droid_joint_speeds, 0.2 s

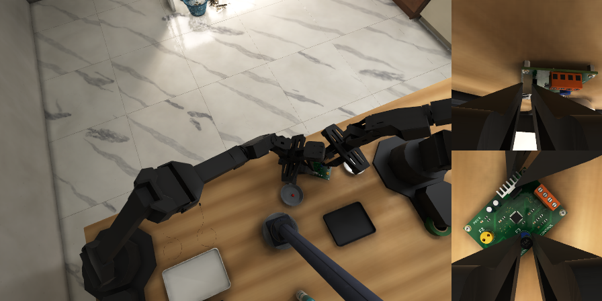R joints 65 -10 143 14 36 131, 146 -214 32, -4 25 -97, 97 23 1, 7. L joints 72 47 69 59 47 -90, 134 -162 27, -45 -63 -63, 81 -58 0, 6. Camera 16 130 735, 35 -7 -93, -30 -95 -4

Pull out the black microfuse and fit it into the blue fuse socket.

[0.00, 0.04, 0.00, 0.04, -0.03, -0.04, 0.95, 0.00, 0.00, 0.00, 0.00, 0.00, 0.00, 0.98]
